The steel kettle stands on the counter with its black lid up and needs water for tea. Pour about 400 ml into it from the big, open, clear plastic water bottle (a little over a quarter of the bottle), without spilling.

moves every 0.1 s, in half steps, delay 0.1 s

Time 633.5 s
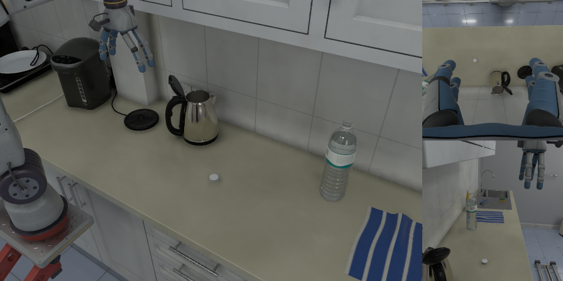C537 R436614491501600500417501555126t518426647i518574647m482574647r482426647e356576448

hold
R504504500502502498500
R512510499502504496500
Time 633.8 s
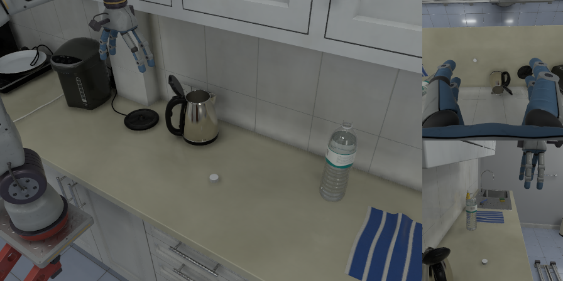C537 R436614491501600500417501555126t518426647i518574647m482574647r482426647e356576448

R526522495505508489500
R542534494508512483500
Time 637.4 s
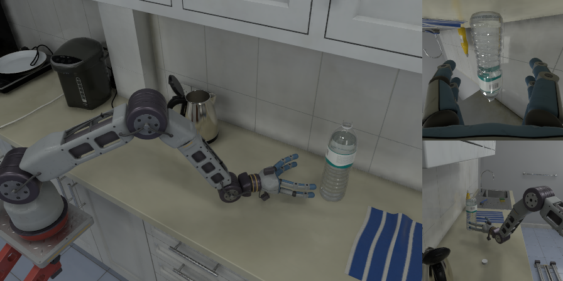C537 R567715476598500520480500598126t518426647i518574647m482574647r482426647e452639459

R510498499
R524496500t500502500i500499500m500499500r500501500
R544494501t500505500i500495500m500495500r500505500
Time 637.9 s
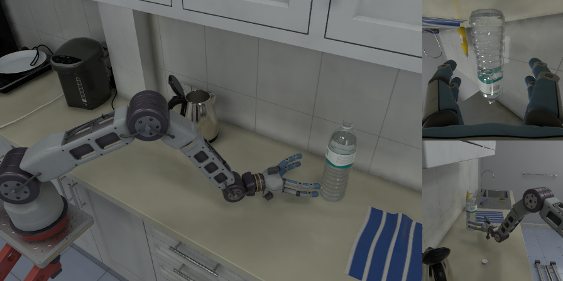C537 R572714476598500520480500598126t518429647i518572647m482572647r482428647e453641459

R577492506t500502501i500496501m500496501r500504501
R577494510t500510502i500484503m500484503r500516503
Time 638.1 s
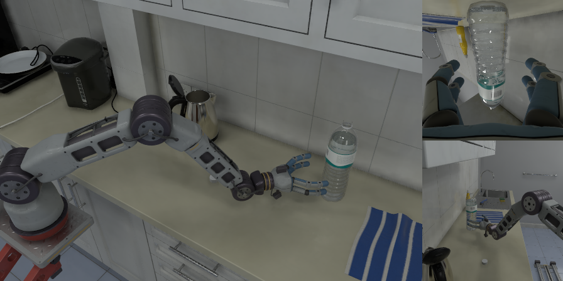C537 R579713477598500520480500598114t518435647i518565647m482565647r482435647e455645459

R578496512t500498499i500499499m500499499r500501499
R574496512t500500498i500498498m500498498r500502498
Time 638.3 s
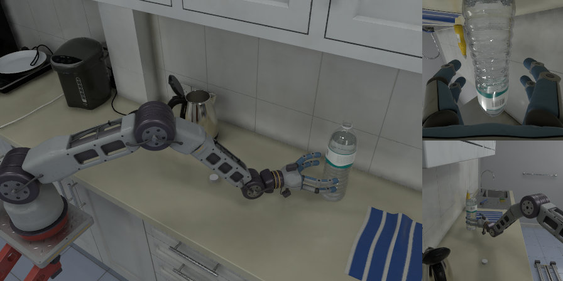C537 R585713477598500520480500598111t518436648i518563648m482563648r482437648e457650459

R566498511t500501499i500499498m500499498r500501498
R553500511t500507500i500493499m500493499r500507499
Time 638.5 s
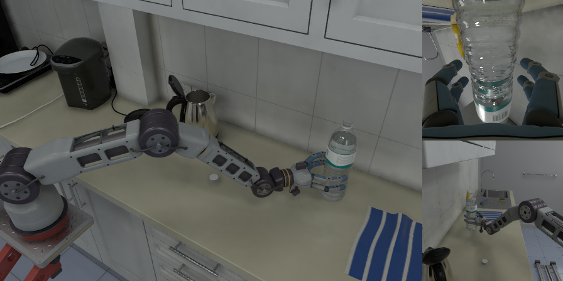C537 R595712479598500520480500598105t518437647i518559647m482559647r482441647e458657459

R543500510t500510500i500491500m500491500r500509500
R529500507t500511500i500490500m500490500r500510500
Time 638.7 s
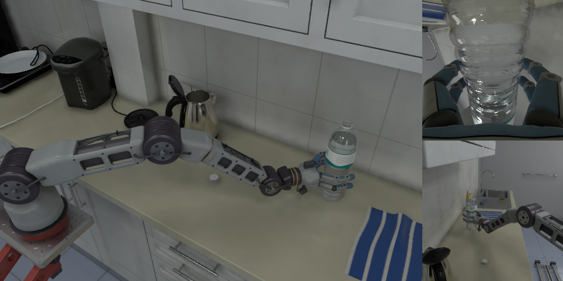C537 R601712480598500520480500598098t518441647i518555647m482555647r482445647e460664460

R519500504t500509500i500495500m500495500r500505500
Rt500507500i500495500m500495500r500505500
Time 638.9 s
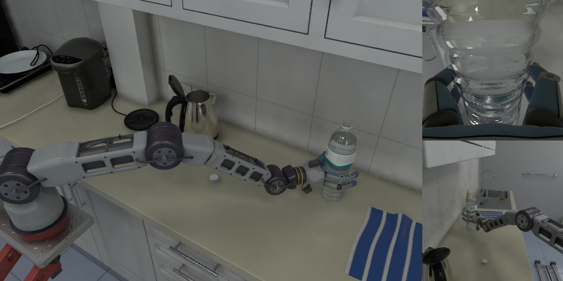C537 R604712481598500520480500598085t518448647i518549647m482549647r482451647e460668460

Rt500506500i500496500m500496500r500504500
Rt500501500i500488499m500488499r500512499
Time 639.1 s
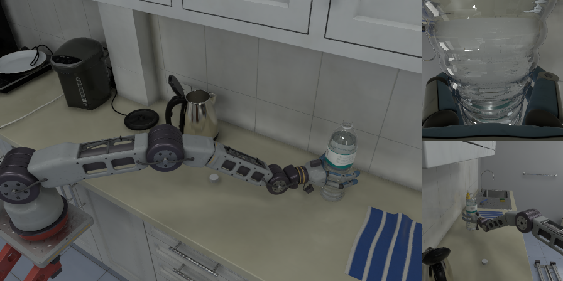C537 R605712481598500520480500598079t518452647i518547647m482547647r482453647e461670460

Rt500496500i500499500m500499500r500501500
Rt500499500i500499500m500499500r500501500
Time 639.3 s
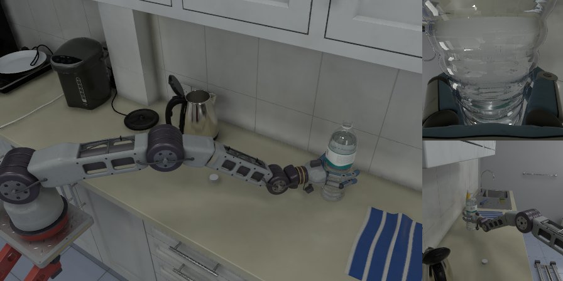C537 R605712481598500520480500598071t518456647i518542646m482542646r482458646e461670460

Rt500504499i500498500m500498500r500502500
Rt500505500i500495500m500495500r500505500
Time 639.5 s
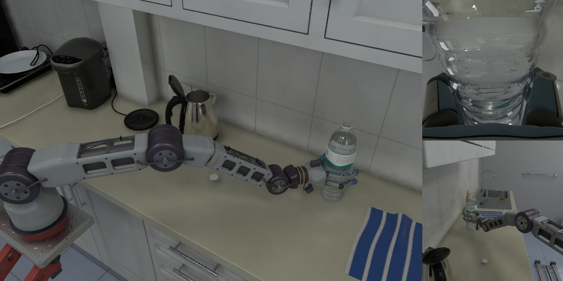C537 R605712481598500520480500598072t518454647i518541646m482541646r482459646e461670460

Rt500505500i500495500m500495500r500505500
Rt500505500i500495500m500495500r500505500
